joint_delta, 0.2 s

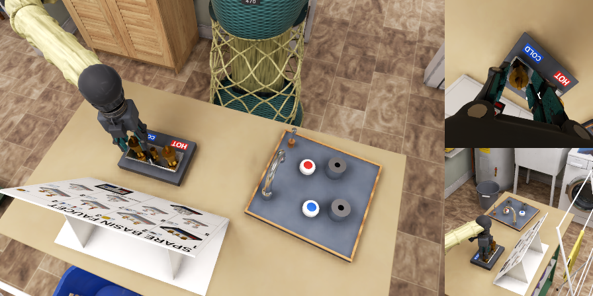R joints 94 54 91 108 93 93 -138, 716 -251 87, 0 0 -100, -22 98 0, 44. Torso joints 602. Camera 1110 117 834, -47 -14 -87, -17 98 -7

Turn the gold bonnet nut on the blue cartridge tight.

R501500502501501502292500 T497
